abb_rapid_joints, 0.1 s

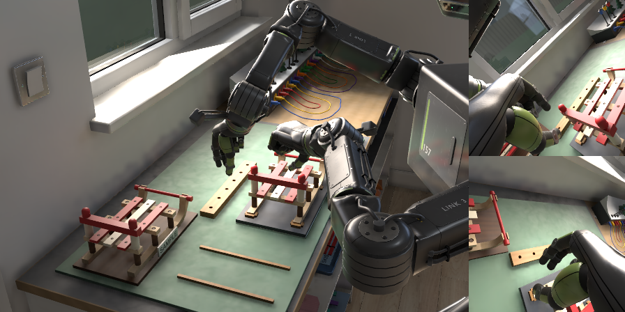R joints 117 22 -121 94 -91 97 -42, 511 -188 185, 0 0 -100, 26 -96 0, 29, tips 15 25 124, 24 69 125, 6 69 125, -10 41 66, -22 39 59. L joints 83 23 -83 123 41 -46 51, 376 -139 221, 19 -43 -88, -38 80 -47, 17, tips 15 -24 124, 15 -70 126, 6 -44 74, -10 -40 66, -21 -40 59. Torso joints 330. Base. Camera 582 884 763, -8 -89 -46, -100 10 -2
T_ROB_R: MoveAbsJ [116.9,22.3,-121.3,93.7,-90.5,97.0,-42.2], vmax, fine, tool0;
T_ROB_R: g_MoveTo 29.5;
T_ROB_R: Set_thumb [15.0,24.6,124.4];
T_ROB_R: Set_index [23.7,69.1,125.4];
T_ROB_R: Set_middle [5.9,69.0,125.2];
T_ROB_R: Set_ring [-9.7,40.5,65.8];
T_ROB_R: Set_little [-21.7,38.7,59.4];
T_ROB_L: MoveAbsJ [82.6,22.7,-83.4,122.7,41.2,-46.2,51.1], vmax, fine, tool0;
T_ROB_L: g_MoveTo 17.5;
T_ROB_L: Set_thumb [14.8,-24.1,124.5];
T_ROB_L: Set_index [15.1,-69.5,125.6];
T_ROB_L: Set_middle [6.3,-43.6,73.9];
T_ROB_L: Set_ring [-9.8,-39.9,66.5];
T_ROB_L: Set_little [-21.0,-39.6,59.2];
Set_torso [329.9];
Set_base [0.0,0.0,0.0];

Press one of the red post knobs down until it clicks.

T_ROB_R: MoveAbsJ [116.9,22.4,-121.3,93.7,-90.5,97.0,-42.2], vmax, fine, tool0;
T_ROB_R: g_MoveTo 29.6;
T_ROB_R: Set_thumb [15.2,24.7,124.4];
T_ROB_R: Set_index [23.6,69.1,125.4];
T_ROB_R: Set_middle [5.8,69.1,125.1];
T_ROB_R: Set_ring [-9.7,40.5,66.0];
T_ROB_R: Set_little [-21.6,38.7,59.4];
T_ROB_L: MoveAbsJ [82.6,22.6,-83.4,122.7,41.2,-46.3,51.1], vmax, fine, tool0;
T_ROB_L: g_MoveTo 17.6;
T_ROB_L: Set_thumb [14.9,-23.9,124.5];
T_ROB_L: Set_index [15.0,-69.2,125.5];
T_ROB_L: Set_middle [6.4,-43.9,73.9];
T_ROB_L: Set_ring [-9.9,-40.7,66.4];
T_ROB_L: Set_little [-20.8,-39.6,59.3];
Set_base [0.6,0.1,-4.4];
